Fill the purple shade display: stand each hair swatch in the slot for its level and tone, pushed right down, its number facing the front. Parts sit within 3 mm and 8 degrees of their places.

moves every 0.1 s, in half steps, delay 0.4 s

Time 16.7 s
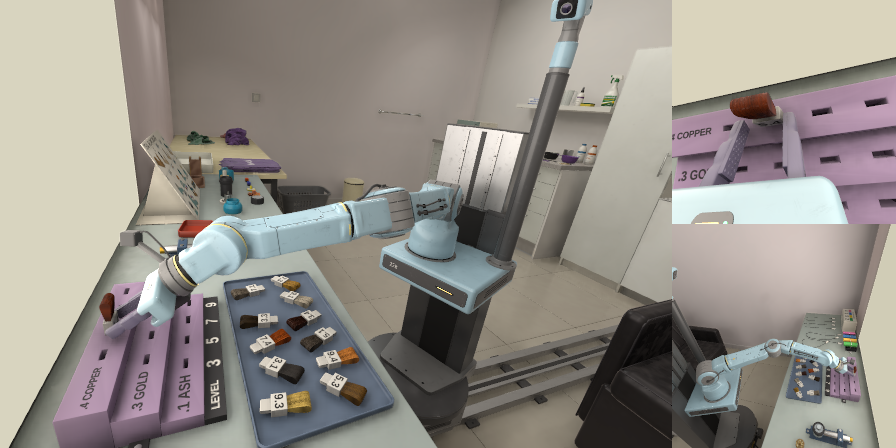C520 R420590364423556471465501594041e534550412

R615508555542492446500
R620514559544492440500
R619516556542490439500
R617518556540488437500
R617518556537488434500
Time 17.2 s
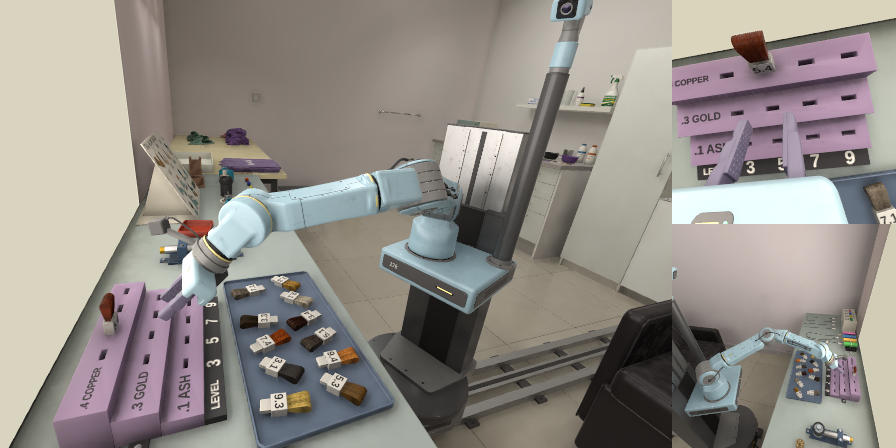C520 R439587373438576480461492592037e547534409

R613520553532488435500
R606520551530490439500
R591524544526492446500
R569526533517494459500
R544522522512496472500
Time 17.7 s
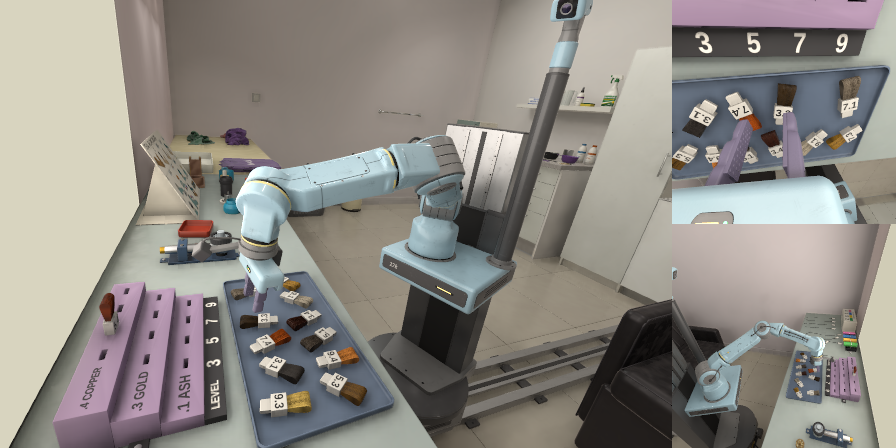C520 R471591387490599510444487582037e552524411

R524514513508498483500
R509510506
R502504502
hold
hold
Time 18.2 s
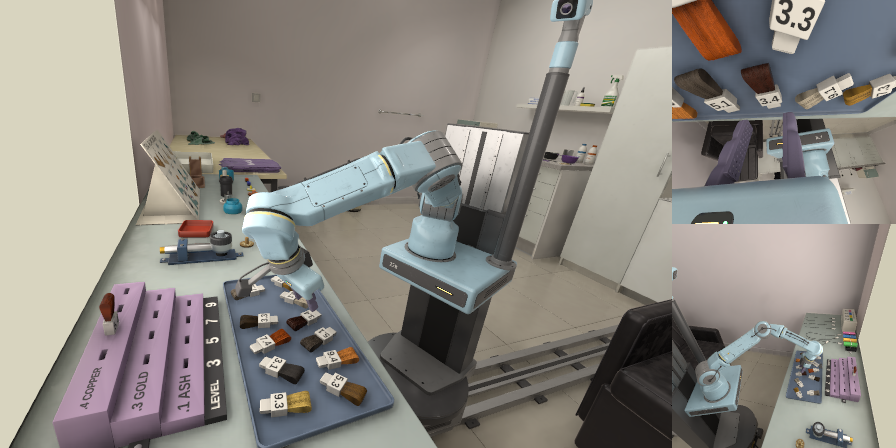C520 R493597397530591529434498575037e550523412

R500510502
R500520502
R500528502500502498500
R500532502
R498528502
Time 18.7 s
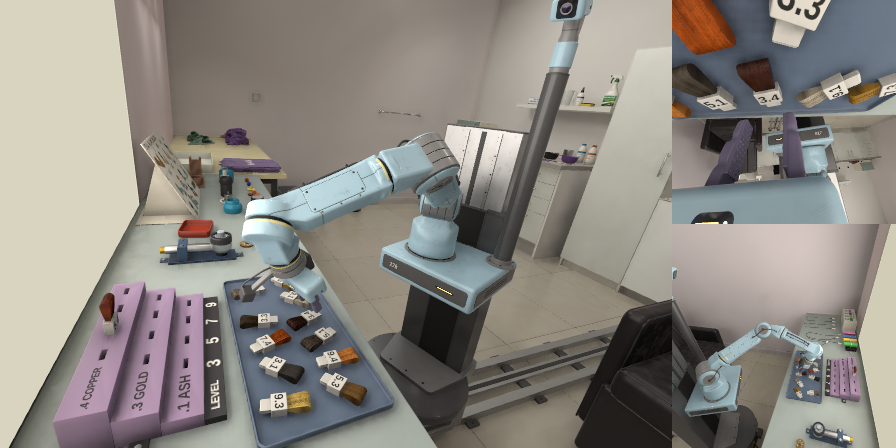C520 R494598398533589530434499575037e549524412

R500522500
R500514500
R500508500
hold
hold
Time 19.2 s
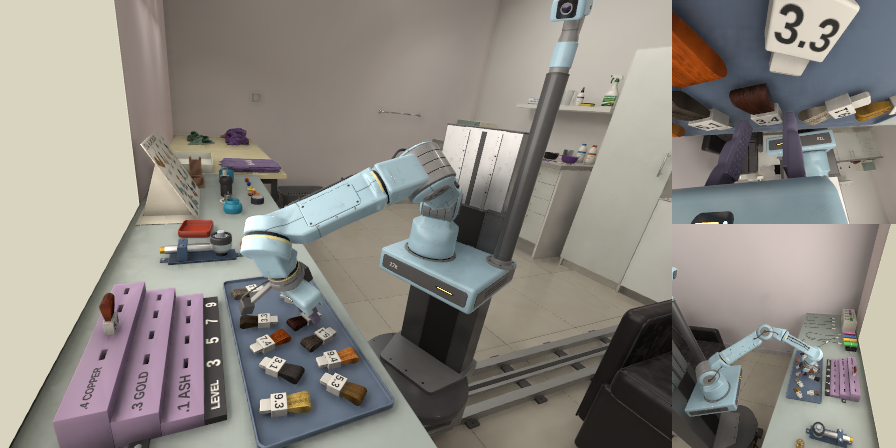C520 R494606399534589530434500576037e548528411

R500500500500500500483
hold
hold
hold
hold
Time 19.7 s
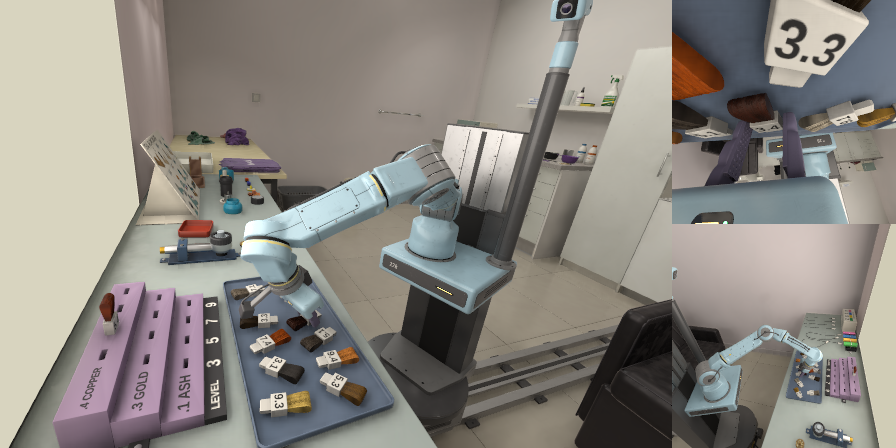C520 R494607399534589530434500575037e547529410

hold
R500500500500500500490
hold
hold
hold
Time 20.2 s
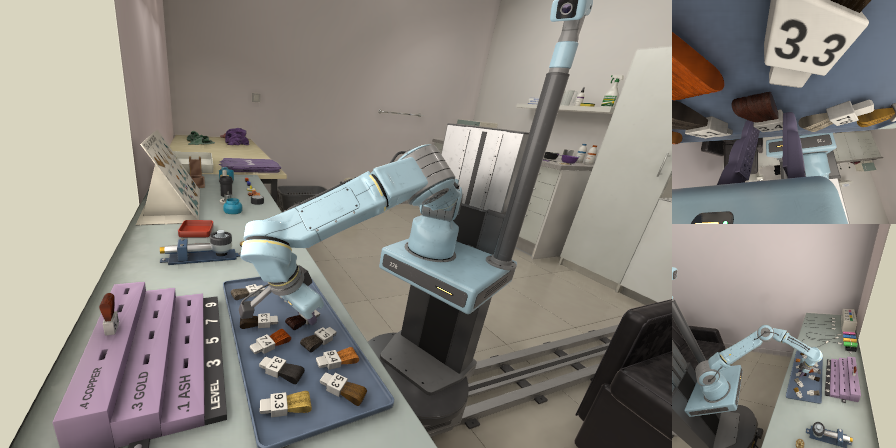C520 R494607399534589530434500575028e547529410

hold
R500492500
R500482500
R500472500
R500468500498498500500
R497466497496490499500
R491466494490480500500
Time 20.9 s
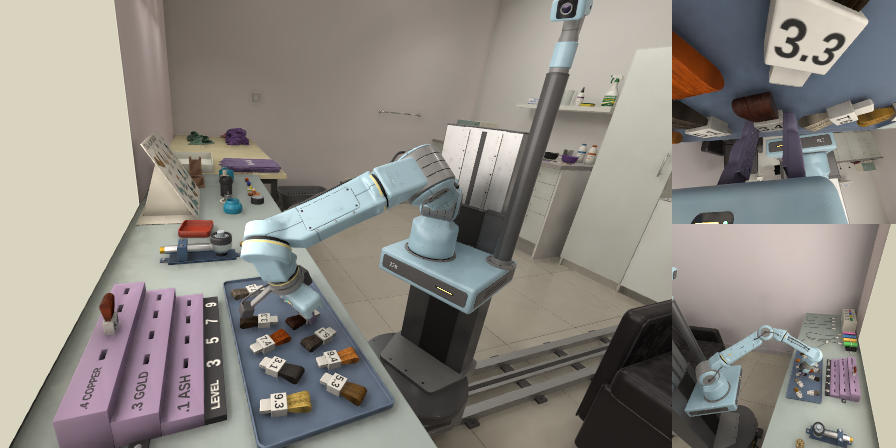C520 R494607399534589530434500575028e548529410

R481470486482456498500
R470476479474432498500
R461484473468412497500
R457488470467402499500
R457490470473398502500
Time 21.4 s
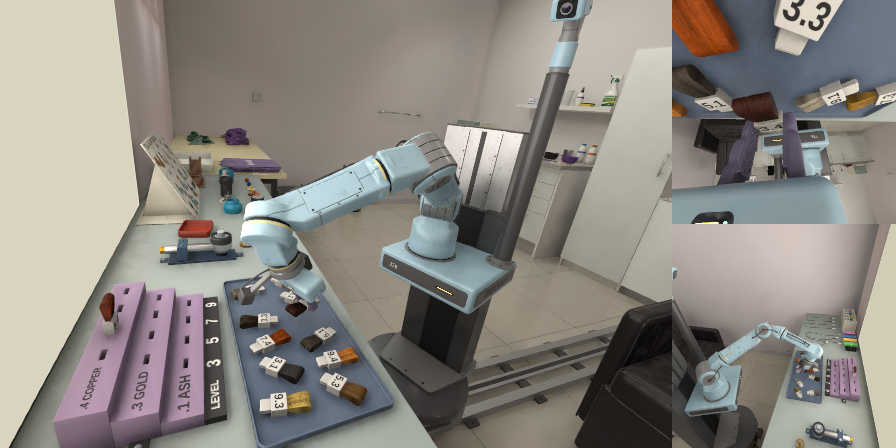C520 R493598398532590529429503570028e548523413

R458490468476396505500
R457492470482396506500
R455492470488394508500
R456490468492390510500
R456490468495394513500
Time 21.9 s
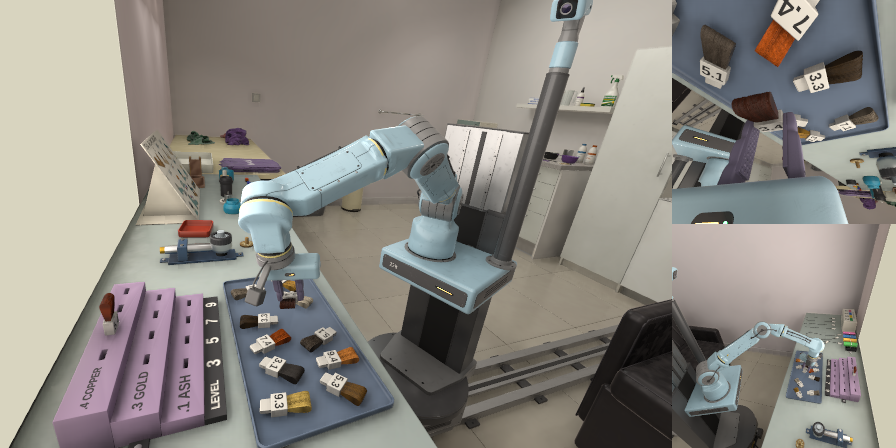C520 R483594391512597521401514493028e544516419

R458492468503394515500
R455492470506392518500
R457492470512396521500
R457490470515396524500
R458490466521396525500
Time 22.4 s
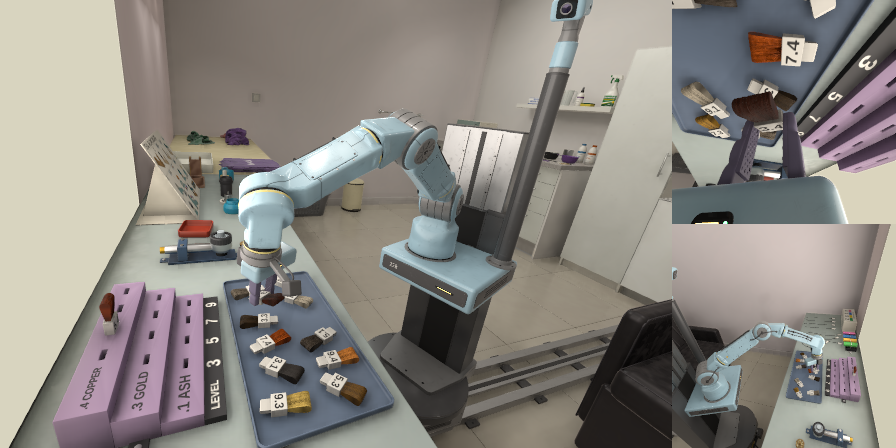C520 R471592382489599510454504412028e539514423

R457490470525400528500
R458492468530400531500
R457492470534404532500
R455492470539404535500
R457492470543410538500
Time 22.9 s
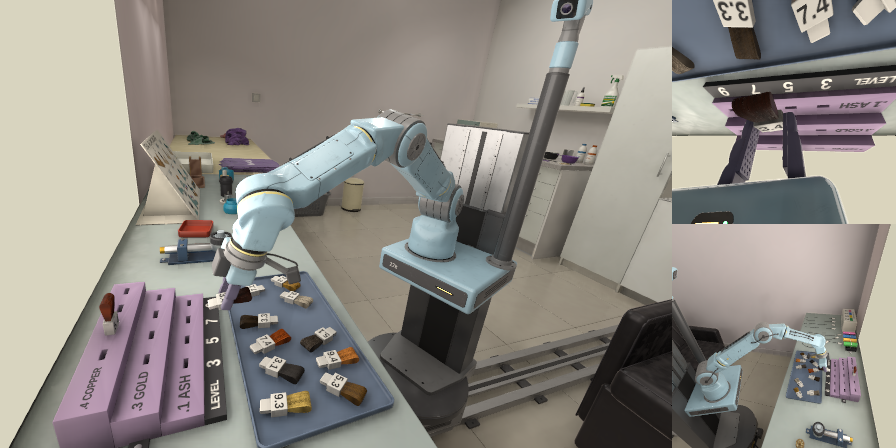C520 R459589374466594499548516414028e535514426

R457492470546412541500
R457492470550414542500
R455492470554418544500
R456492468557422547500
R456494468563426550500
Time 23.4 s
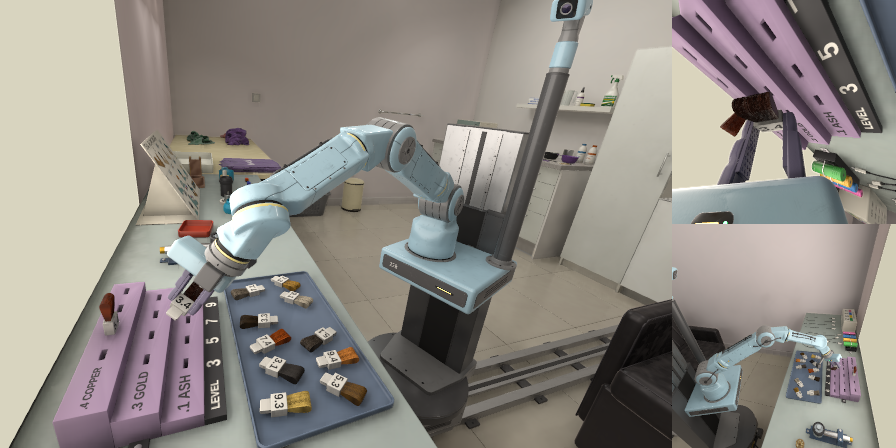C520 R447586365445582487583555493028e531518427

R457492470565428551500
R459494471565434551500
R459496473563442550500
R467504474556454545500
R474510480543466536500
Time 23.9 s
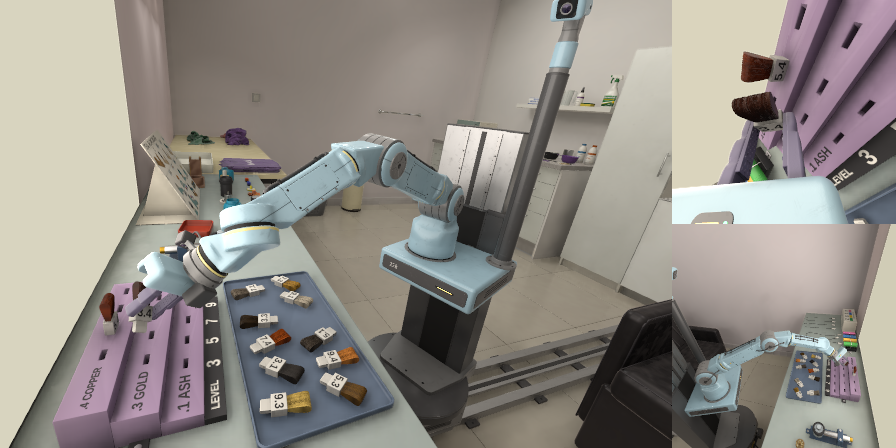C520 R435584357428565476529560575028e527527425

R484510488528478522500
R491510494516488512500
R495504497507496506500
hold
R500500500
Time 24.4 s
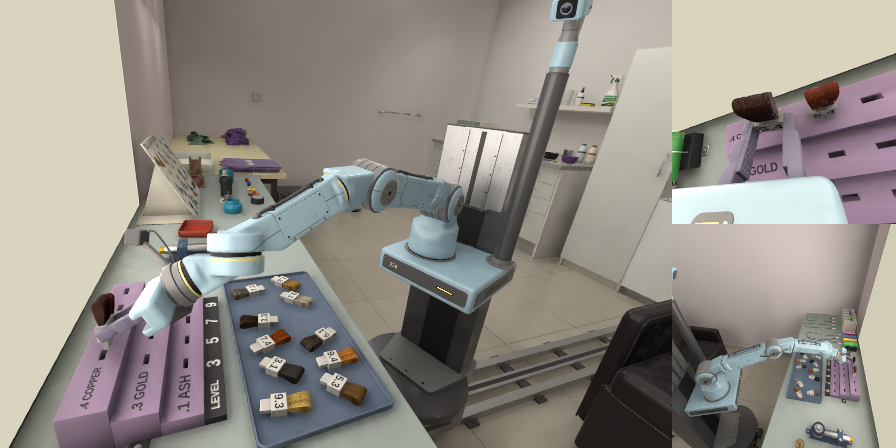C520 R426584350418548468469511595028e524541422

hold
hold
hold
hold
R499502504
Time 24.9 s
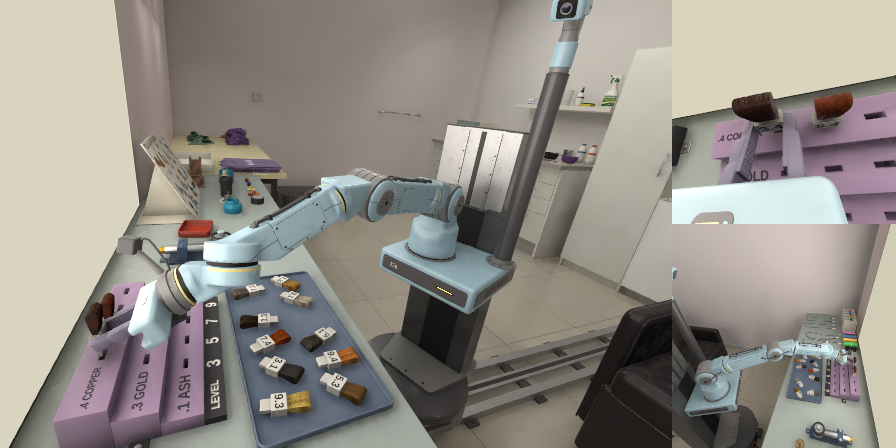C520 R424586349417546467464501593028e523544422

R497506505
R497508503
R500512500
R500512498
R500512500
R500512502
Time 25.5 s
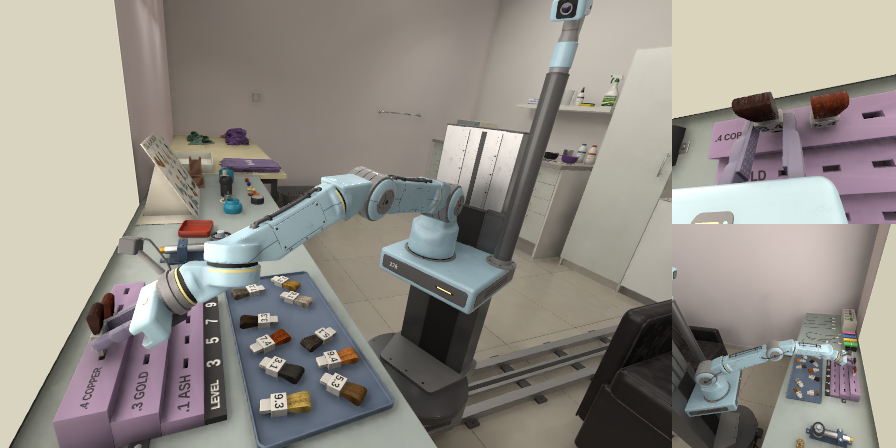C520 R424586350417546467464501593028e523544422

R500512500
R500514500
R500514500
R500510500
R500508500
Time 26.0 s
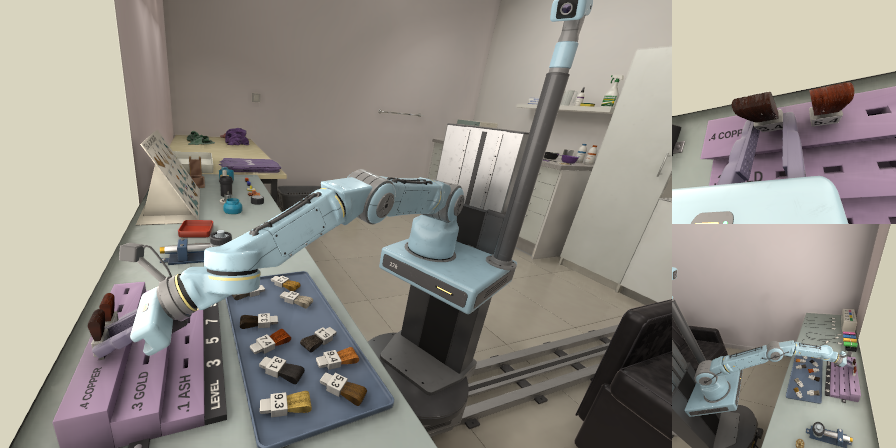C520 R424589350417545467464501593028e523545422

hold
R500506500500500500500
hold
hold
R500504500500500498513
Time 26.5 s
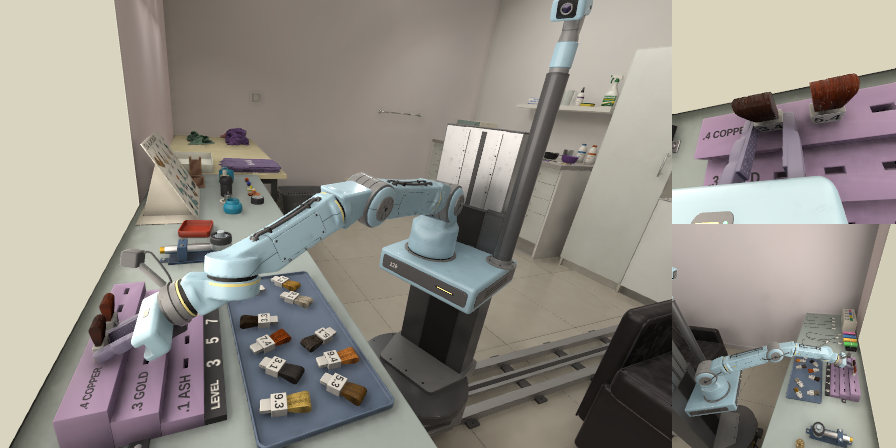C520 R424591350417545467464501593028e523547421

R500502500
R500498500500500500500
R502494502
R505492505
R508490510
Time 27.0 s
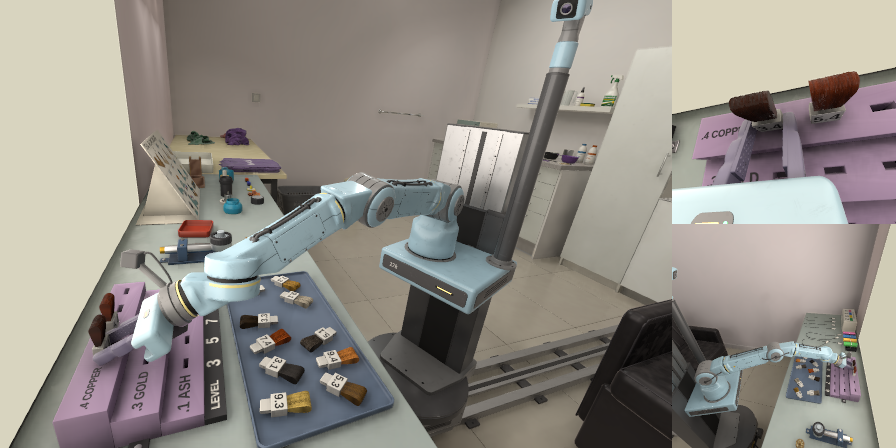C520 R424592350417545467464501593037e523547421

R520486512497502497500
R530482515489506494500
R543482518473514482500
R557490522455524470500
R564496524439536458500
